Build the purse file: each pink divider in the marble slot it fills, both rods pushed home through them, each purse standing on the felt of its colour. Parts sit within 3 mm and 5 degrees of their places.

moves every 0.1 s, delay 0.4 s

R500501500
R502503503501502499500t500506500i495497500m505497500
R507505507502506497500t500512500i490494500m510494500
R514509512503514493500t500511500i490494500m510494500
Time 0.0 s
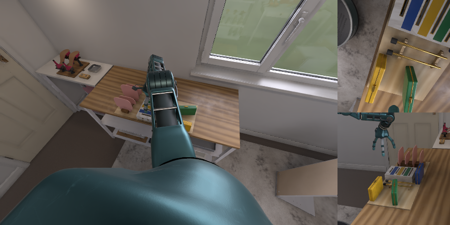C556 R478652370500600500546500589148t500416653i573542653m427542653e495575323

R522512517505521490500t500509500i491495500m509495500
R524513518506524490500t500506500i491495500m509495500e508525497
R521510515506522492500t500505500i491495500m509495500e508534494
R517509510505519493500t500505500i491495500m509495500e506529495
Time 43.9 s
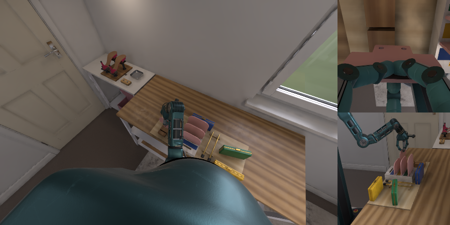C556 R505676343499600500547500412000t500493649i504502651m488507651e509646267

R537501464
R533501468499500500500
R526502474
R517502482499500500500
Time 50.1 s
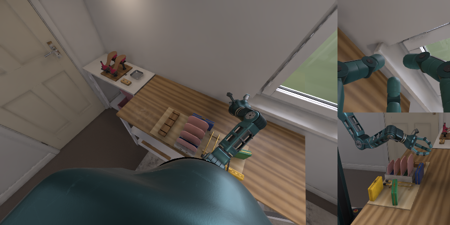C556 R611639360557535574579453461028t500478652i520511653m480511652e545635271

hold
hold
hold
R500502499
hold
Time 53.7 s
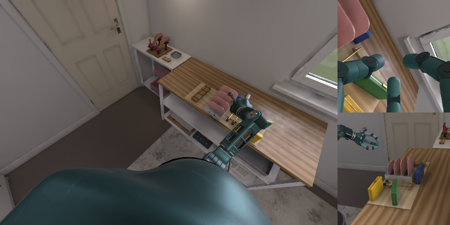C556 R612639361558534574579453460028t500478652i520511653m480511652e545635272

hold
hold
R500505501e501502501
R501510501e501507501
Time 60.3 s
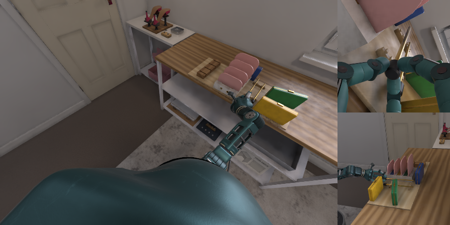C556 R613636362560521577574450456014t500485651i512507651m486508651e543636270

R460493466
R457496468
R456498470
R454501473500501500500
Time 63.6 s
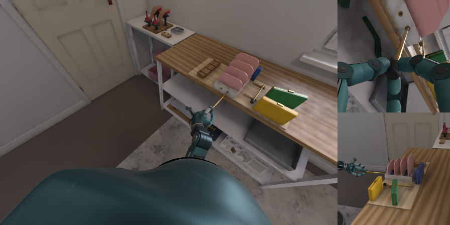C556 R560641344564520575572450452013t500485651i512507651m486508651e508651239

R516501516501500499500t499525484i468483474m532480473
R520501521t499525484i468483474m532480473
R522501523502500499500t499525484i468483474m532480473
R522501523t499525484i468483474m532480473
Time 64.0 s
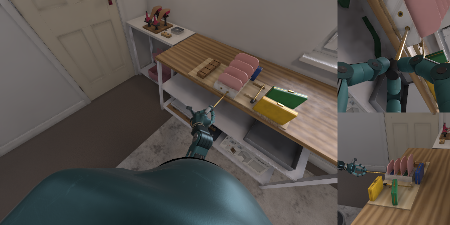C556 R561641346563520575572450452013t500485651i512507651m486508651e509650242

R522501522501500498500t499525484i468483474m532480473
R522501523501500498500t499525484i468483474m532480473
R522501523502500499500t499525484i468483474m532480473
R522501523502500499500t499525484i468483474m532480473
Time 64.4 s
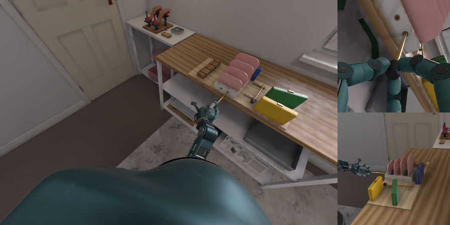C556 R569641354564518575572450451013t500485651i512507651m486508651e514650250

R522501523t499525484i468483474m532480473
R522500523501500498500t499525484i468484474m532480473
R523500523502500498500t499525484i468484474m532480473
R522501522t499525484i468484474m532480473
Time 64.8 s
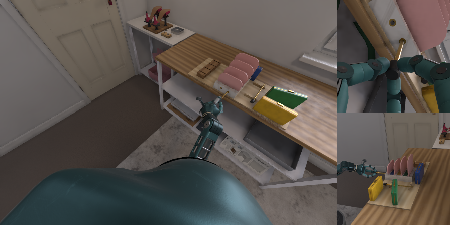C556 R578642363564516575571450451013t500485651i512507651m486508650e520647258

R520501520501500499500t499525484i468484474m532480473
R517501517501500499500t499525484i468484474m532480473
R512501512t499525484i468484474m532480473
R509501508t499525485i468484474m532480474
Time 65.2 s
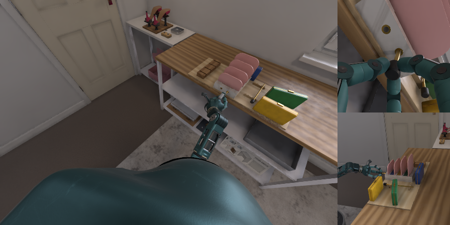C556 R586642371564514576570449450013t500485651i512507651m486508650e526644266

R506501506t499525484i468484474m532480473
R505501505t499525484i468484474m532480473
Rt499525484i468484474m532480473
R502501502t499525485i468484474m532480473
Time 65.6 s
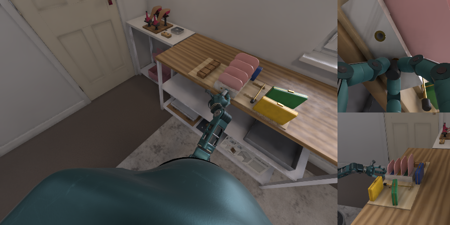C556 R591642376564513576570449450013t500486651i512507651m486508650e530641271

Rt499525485i468484474m532480473
Rt499525485i468484474m532480473
Rt499525485i468484474m532480473
Rt499525485i468484474m532480473
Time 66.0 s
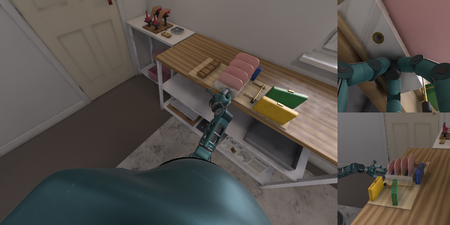C556 R592642377564513576570449450013t500486651i512507651m486508650e530641272

Rt499525485i468484474m532479473
Rt499522487i471486479m528482478
Rt500509496i487494493m513492493
Rt500499500i500500501m500500501
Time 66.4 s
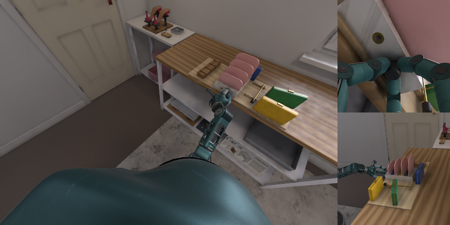C556 R592642377564513576570449450013t500486651i512507651m486508650e531641272

Rt500499500i501501500m499500500
Rt500499500i502501500m499501500
Rt500499500i502501500m499501499
R501502501t500499499i503501500
Rt500499499
R500502500i503502501
R497501496i503502501
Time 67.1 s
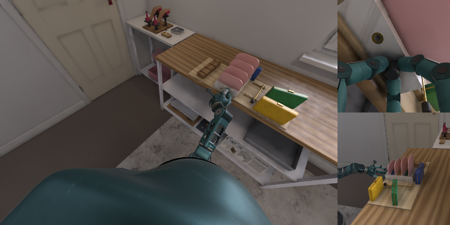C556 R592641377564512576569449449018t500482651i513508651m483510651e530641272

R492500491m501499500
R490499488499500498500m501500500
R490499488499500496500i501501500
R494500490496501489500t500498501i502501501m498501501
R498499492492501481500t500497502
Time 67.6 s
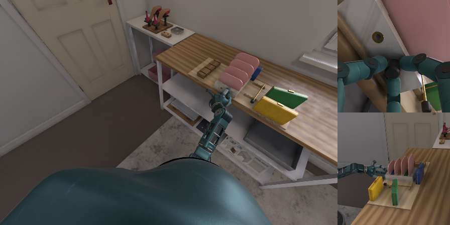C556 R591641376564513576570449449021t500481651i516509651m483510651e529642270

R502498493489500475500i502501501m497501502
R504498493487500471500m498501501
R506498492485499470500t500499500
R507497492484498470500
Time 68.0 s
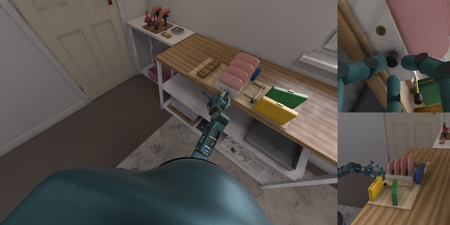C556 R588641372566508575563439451023t500480651i518510652m483510651e526644267

R509497492483498471500
R509497493483497472500
R508497493482496472500
R508497494481496473500
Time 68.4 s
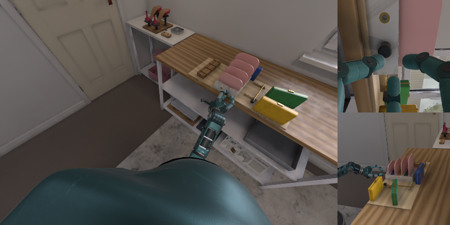C556 R590638368565494576527408470027t500478652i519511652m481511652e524645265

R508498494480496473500
R508498495480496474500
R507498495479495474500
R507497496479495474500
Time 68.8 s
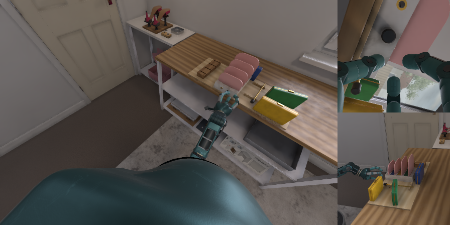C556 R593637365557490582488401497027t500478652i519511652m481511652e524645265

R508498496479495475500
R508498496478496475500
R507499496478496476500
R506499497477496476500
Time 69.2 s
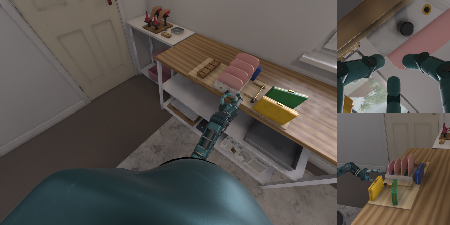C556 R596635363548496588451416523027t500478652i519511652m481511652e525645265

R507500497477496476500
R507500498477497476500
R507501498477497476500
R506500499476498476500
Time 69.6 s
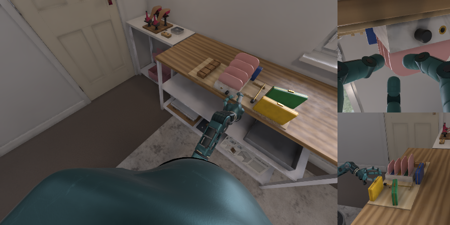C556 R599635362543510590424450542027t500478652i519511652m481511652e526644266

R507501498476499477500
R507502499476499477500
R507502499476499477500
R508502500475500477500
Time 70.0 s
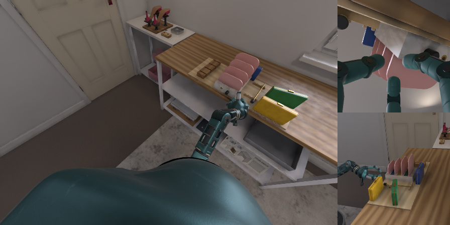C556 R602635361545525586412495548027t500478652i519511652m481511652e527643268

R508503500475501478500
R508504500475502478500
R509505499475502478500
R511505499475502478500
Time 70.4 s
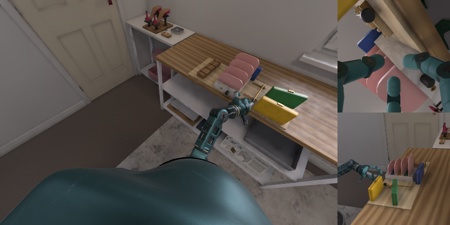C556 R606635360555538574418540540027t500478652i519511652m481511652e527642270

R512505500475503478500
R513506500476504478500
R513506500478503481500
R512506499481503484500
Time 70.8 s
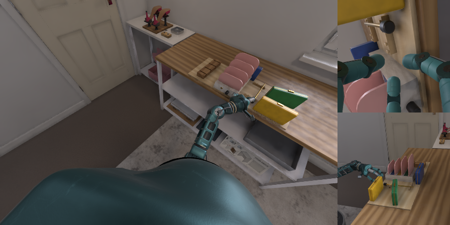C556 R609637359568543559434572523027t500478652i519511652m481511652e527641273

R510505498486503488500
R507504499491502492500
R504502500
R501502500499500499500
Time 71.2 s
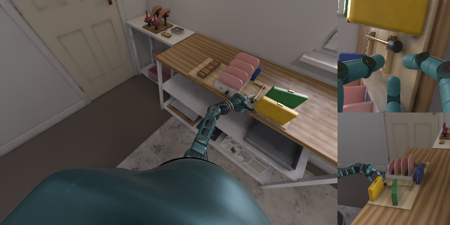C556 R615639358582539542459591497027t500478652i519511652m481511652e528639276

hold
R500502500
hold
hold
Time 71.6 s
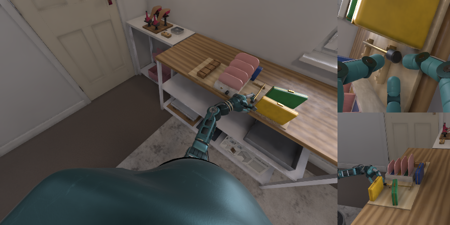C556 R618639358587535535468594487027t500478652i519511652m481511652e529638278

hold
R501501500
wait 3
R506504503
R512506505
R515507507500499500500
R516507507t500502500i498499500m502499500
R513506506t500504500i496498500m504498500
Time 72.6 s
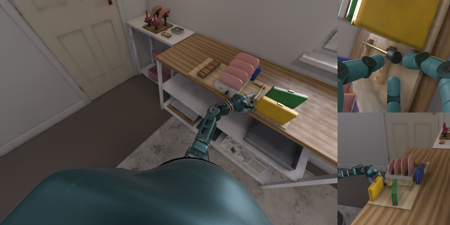C556 R618639358587534536468594487027t500478652i519511652m481511652e530638278

R509505504t500504500i496498500
R505503502t500504500i501500500m504498500
Rt500501500i499499500m501499500
Rt500505498i491495496m509495496
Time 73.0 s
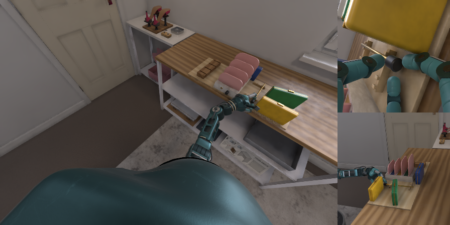C556 R624642360587534536468594487025t500479652i518510652m482511652e534634282

Rt500513493i481489489m519489488
Rt500523486i471483478m529483477
Rt500520488i474485481m526485480
Rt500517490i476486483m524486483
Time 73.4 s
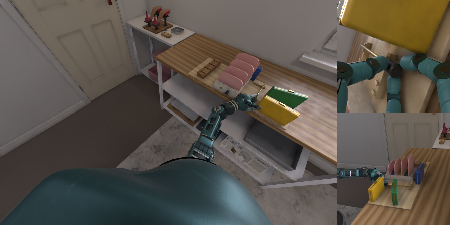C556 R626642361587535536468594487018t500483652i515509652m485509653e535633282

Rt500517491i476486484m524486484
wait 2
R501500500502500498500
R501498500504500497500
R500496500505500495500
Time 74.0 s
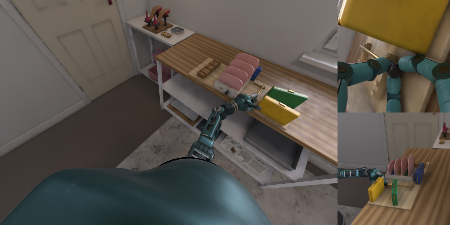C556 R626642361587535536468594487015t500485651i514508651m486508651e535633282

R500494501505500495500
R500494501505500495500
R498493500504500496500t500518490i474485482m526485482
R488490495503500497500t500521487i471484478m529483478
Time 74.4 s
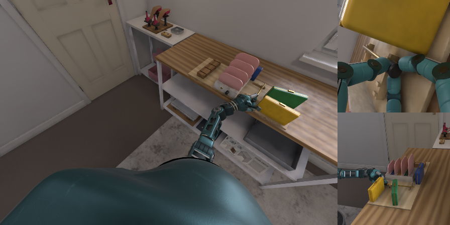C556 R626641361588529538472596491015t500485651i514508651m486508651e535633282

R477487489t500523486i468482475m532482475
R465484482t500524484i467481473m533481473
R456482479500500500500
R451483477t500524485
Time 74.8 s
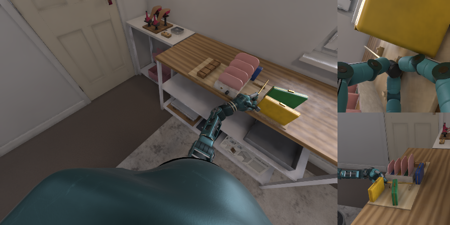C556 R624637360589522539477597496014t500485651i514508651m486508651e534634281

R451483476500500500500
R451482476499500500500
R451482476499501500500
R451482477
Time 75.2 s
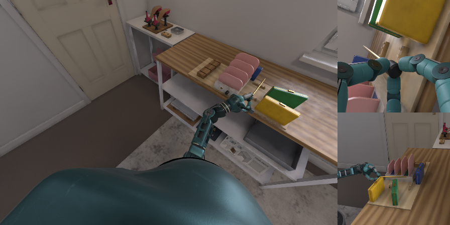C556 R610631354589522539477597496014t500486650i514508651m486508651e526641273

R451483478499501501500
R450485480
R449490483499501501500
R454501489499501501500
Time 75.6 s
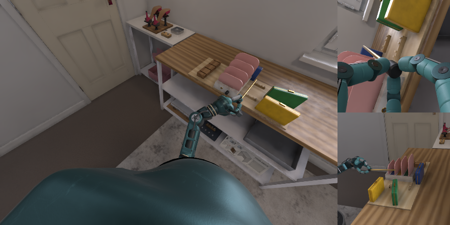C556 R586622342589523539477597495014t500486650i514508651m486508651e513648259

R460512497498501502500
R467528507
R472539514499501501500
R478541516499500501500
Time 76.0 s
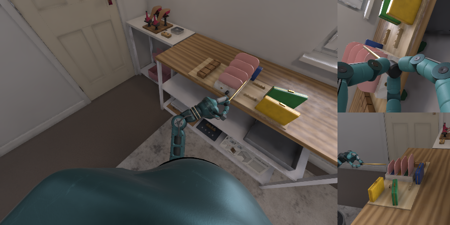C556 R565618335589526538475597494014t500486650i514508651m486508651e508649253

R483536514
R488526509
R492516505
R497508503
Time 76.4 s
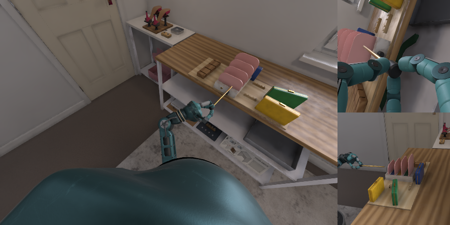C556 R553631339589528536473596492014t500486650i514508651m486508651e506649253

hold
R500501500
hold
hold
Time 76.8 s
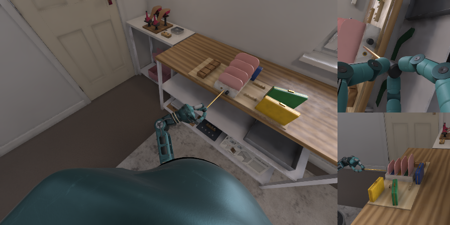C556 R550639342589528537473596492014t500486650i514508651m486508651e505649255

hold
R497503504
R495504508500500501500t500523486i467482473
R494504512499500501500i467482473
R496505514i467482473
R501504513499500501500i467482473
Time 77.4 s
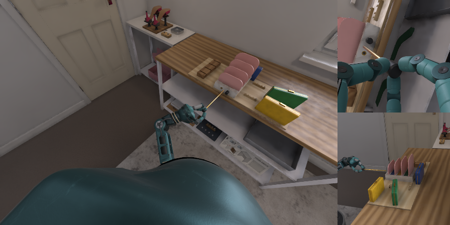C556 R549640343589529537472596492014t500486650i514508651m486508651e505649256

R506502511i466482473
R507501508i466482473
R506501507i466482473
R506501506i466482473
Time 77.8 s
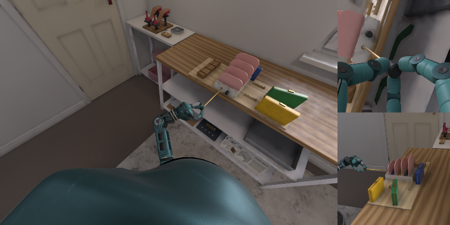C556 R548641348588530536471595490014t500486650i514508651m486508651e504648261

R505501506i466482472
R504501504i466482472
Ri466482472
Ri466482472
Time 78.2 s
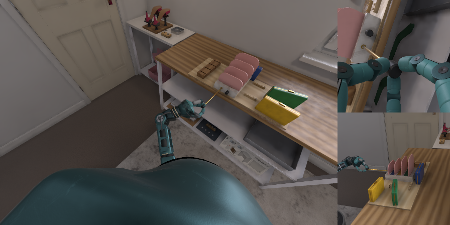C556 R551641351588531536471595490014t500486650i514508651m486508651e504647264

Ri466482472
R502501502i466482472
R506502506501498499500i466482472
R511502510502497499500i466482472
R516502515502497499500i466482472
R519501520503496498500i466482472
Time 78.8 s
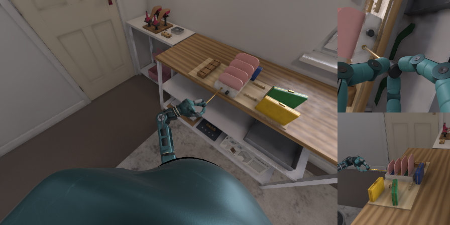C556 R551641352588531536471595490014t500486650i513508651m486508651e504647264

R522502522503495498500i466482472
R523502522503494498500i466483472
R522501522504494497500i466483472m533482472
R522502522504495497500i466483472m533482472
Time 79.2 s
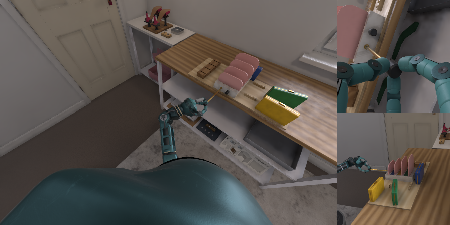C556 R556641356587529540472596491014t500486650i514508651m486508651e506646267

R522502522504495498500i466483473m533482472
R522502522503494498500i467483473m533482472
R522501522503494497500i467483473m533482472
R522501522503495497500i467483473m533482472
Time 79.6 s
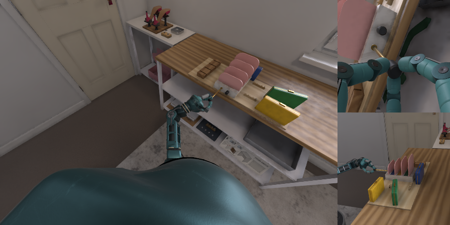C556 R564641365585524547476597493014t500486650i513508650m486508651e509644272

R522502523504495498500i467483474m533482473
R522502523504494498500i467483474m533482473
R520502520503495498500i467483474m533482473
R517501517502496499500i467483474m533482473
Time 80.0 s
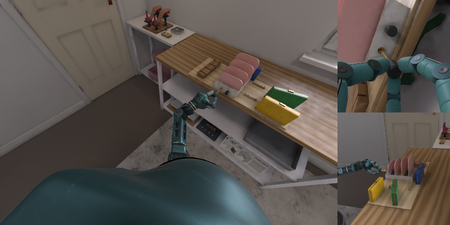C556 R572641373582520553479598495014t500486650i513508650m486508651e512642276

R512501512i467484474m533482473
R508501509501499499500i467484474m533482472
R506501506i467484474m533482472
R505501505i467484474m533482472
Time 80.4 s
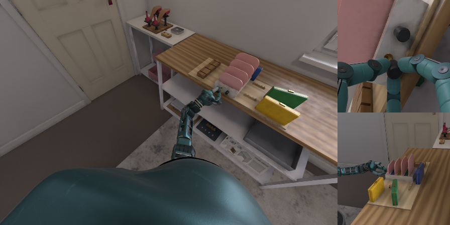C556 R581642382579515560483598499013t500486650i513507650m486508651e518637285

R503501504i467484474m533481472
Ri467484474
Ri467484474
Ri467484474
